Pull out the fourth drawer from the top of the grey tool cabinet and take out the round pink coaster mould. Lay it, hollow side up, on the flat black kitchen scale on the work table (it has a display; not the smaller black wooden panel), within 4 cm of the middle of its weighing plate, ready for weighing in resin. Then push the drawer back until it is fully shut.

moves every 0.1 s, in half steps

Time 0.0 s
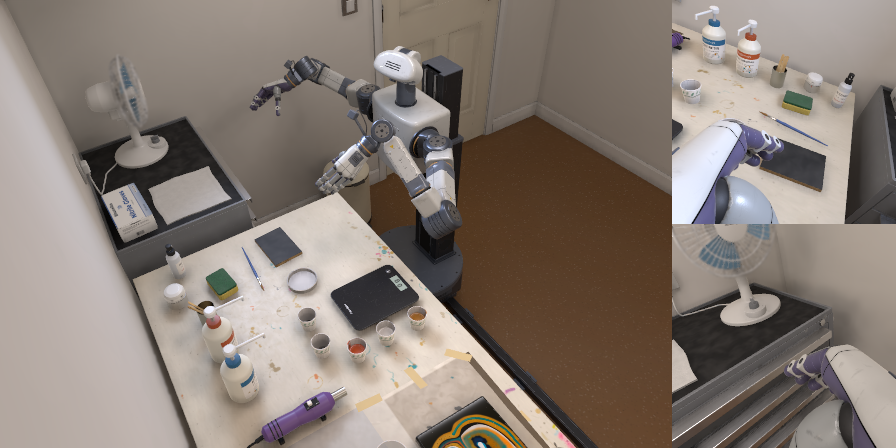C543 R406777712464568436411495545096t515488623i521606624m504606625r487607622l472604602e452788803 L470766592434566535540493591096t515512623i521394624m504394625r487393622l472396602e556790556

hold
Rm500498500
Ri498500500m500481499r500489501l500498501
Ri496500500m500456485r500458494l502476507
Ri495500500m502446462r502437467l506446496
Rm502461457r503452448l507440467
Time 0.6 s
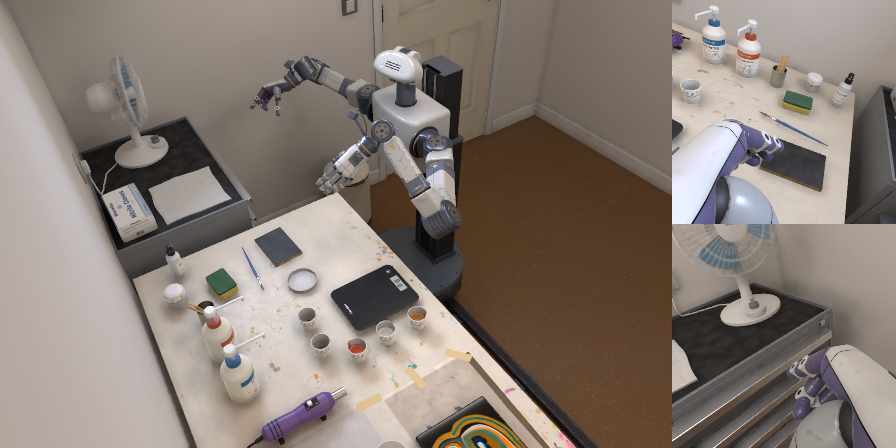C543 R406777712464568436411495545076t515488623i516605624m505551597r489548600l476560604e452788803 L470766592434566535541493591096t515512623i521394624m504394625r487393622l472396602e556790556

Ri498500500m502484471l505464455
Rl501491467
Rm500499494l500501486
Rt500501500i500499500m500500495r500500495l500501495
R490510493501498504500t500512501i500489501l500501497 L514500489500496500500
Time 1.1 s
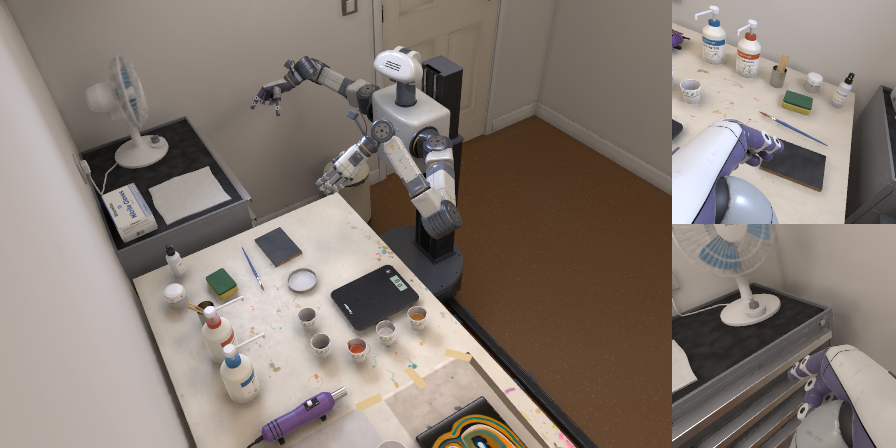C543 R406777712464568436411495545071t515488623i515605624m506543575r490540569l479539561e452788803 L470766592434566535541493591096t515512623i521394624m504394625r487393622l472396602e556790556

R478526483506494511500t500515501i500487501 L536498471499488501500
R462546470510490518500t500514501i500485501 L560496450497480503500
R451560459511486523500t500513500i500486500 L577494436496474501500
R444568454512484527500t500513500i500487500 L587494429496472501500
R440572453512482530500t500507500i500495500 L591494425496470501500
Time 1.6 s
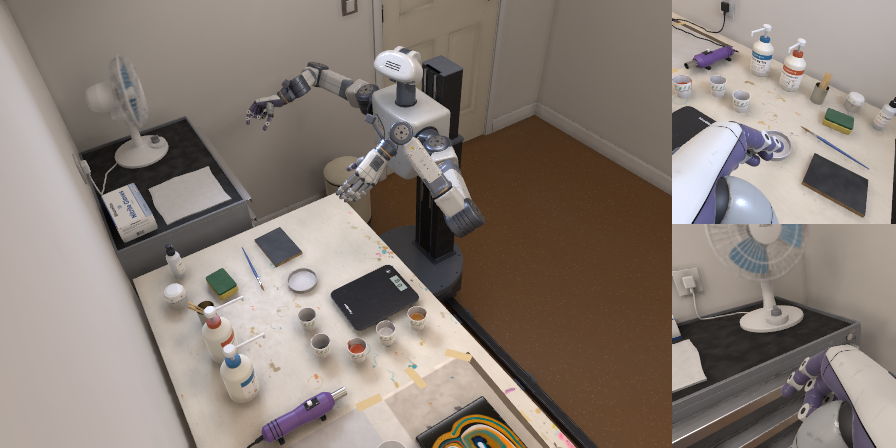C543 R395790703459567438409476534035t515512624i515580625m506543574r490540566l478539560e451791803 L486765578427566520523496597096t515512623i521394624m504394625r487393622l472396602e573790557

R441576454514482531500t501520498i501482498m500500498r500501498l501500498 L593494426496470501500
R447580454515482530500t500503500i500498500m500500501r500501500l501500500 L593494426496470501500
R455586457517484528500t500503500i500495500m500500501 L594492427497468503500
R465590461518484527500t499494501i499506501r500500501 L594494430497468503500
R473596467518484527500 L598492434499468501500e625468573
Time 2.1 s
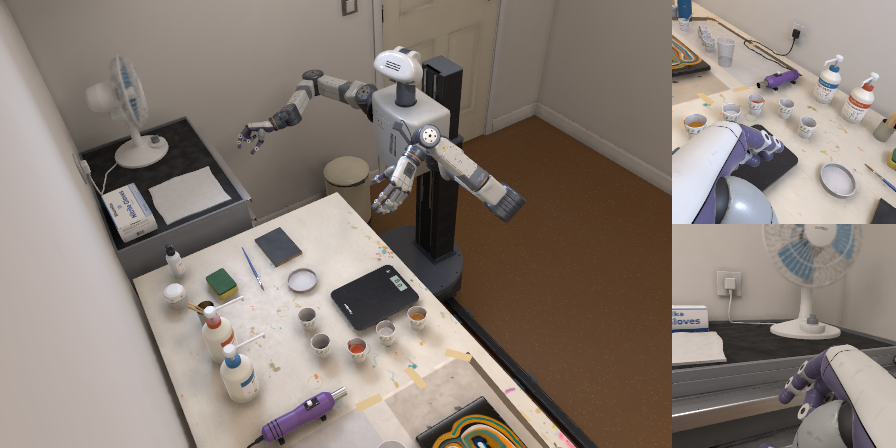C543 R383810693452565441414451515026t515518625i515575626m506543574r490541566l479539560e448799799 L509763559424565498496499600096t515512623i521394624m504394625r487393622l472396602e604786566

R485600473520484526500t500497500 L601492437499466501500e608474576
R496604479521484524500 L604492443500464500500
R504606482522486523500e497530489 L607494449503464500500
R509608486522488523500 L608496453504464499500
R510604487518490524500 L608498453503466500500
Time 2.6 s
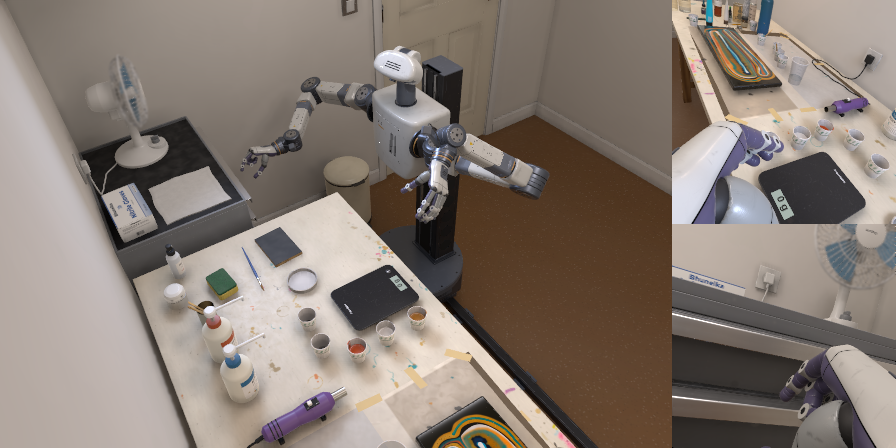C543 R383833689447565446424435497029t515516624i515577626m506543574r490541566l479539560e447808796 L532762546427565479470497595096t515512623i521394624m504394625r487393622l472396602e626781584

R510608490517492526500 L607502449503466500500
R507608490514496528500 L605504447503468500500
R504610493511498531500e502564470 L605506447504468499500
R503610494507498533500 L605508447503468500500
R501610496505500534500 L605508447503470500500
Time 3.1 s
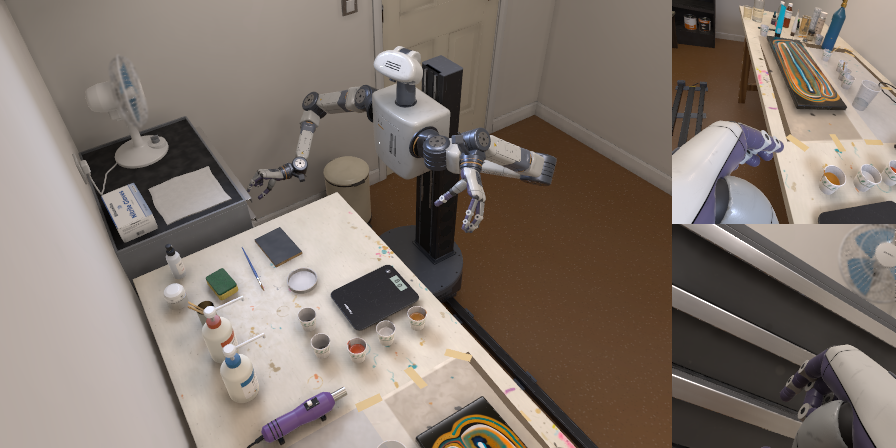C543 R384862687433555451444419485029t515516624i515577626m506543574r490541566l479539560e448822790 L561763531436565460443494582096t515512623i521394624m504394625r487393622l472396602e637781599

R501612496504502535500 L604510446503470500500
R500604494504502535500e509576444 L598508449501470499500e514504526
R501596496504502533500e509566441 L591508453501472499500
R501580496501500527500e508554445 L574506461501478499500
R501560499503500520500 L554506472501484501500
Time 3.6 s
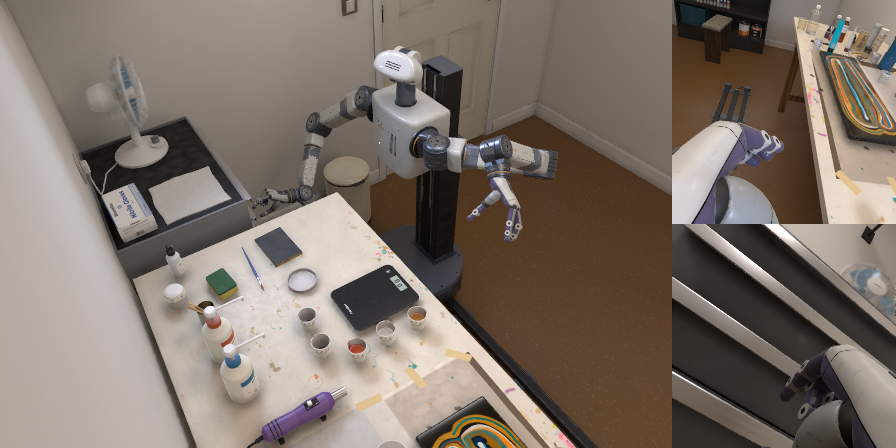C543 R383885686420537452467407484029t515516624i515577626m506543574r490541566l479539560e450840777 L583765519446566449427493568096t515512623i521394624m504394625r487393622l472396602e641782606

R500538497501500513500 L531504483500490500500
R499516499
hold
hold
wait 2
R496500499
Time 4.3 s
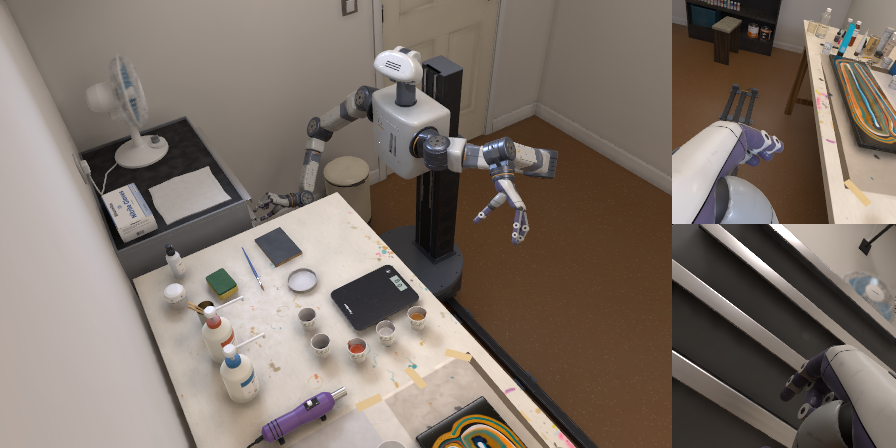C543 R383888686419534453471406483029t515516624i515577626m506543574r490541566l479539560e451843773 L586765517447566447425493566096t515512623i521394624m504394625r487393622l472396602e641781606

R482500490
R466500480
R452500471 L500500500
R448502470501502499500
R451500473
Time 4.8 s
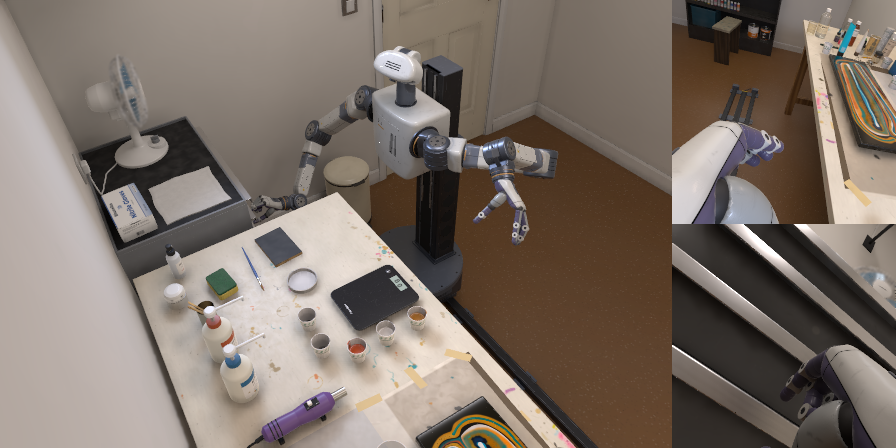C543 R375888681418534453471406483029t515516624i515577626m506543574r490541566l479539560e449845766 L586765517447566447425493566096t515512623i521394624m504394625r487393622l472396602e641781606

R461500477
R469500480
R473500484
R478500486
R477500488
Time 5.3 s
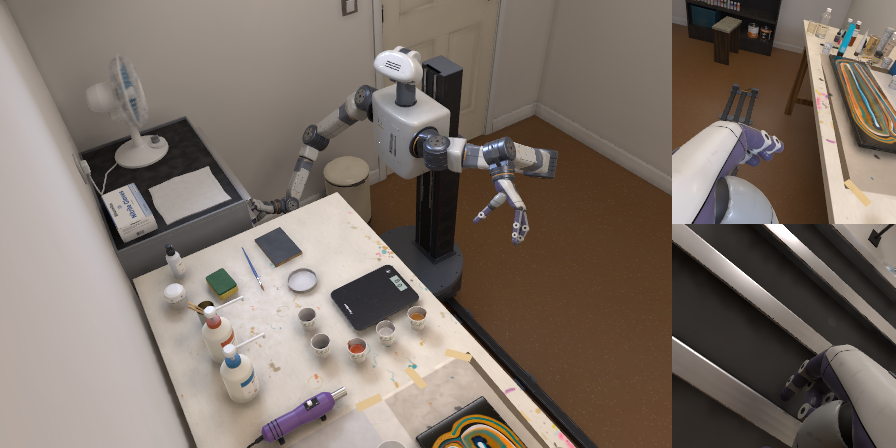C543 R367888677418534454470406483029t515516624i515577626m506543574r490541566l479539560e447845759 L586765517447566447425493566096t515512623i521394624m504394625r487393622l472396602e641781606

hold
R494500497
Ri500501500
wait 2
Rt500506500i500495500
Rt500505500
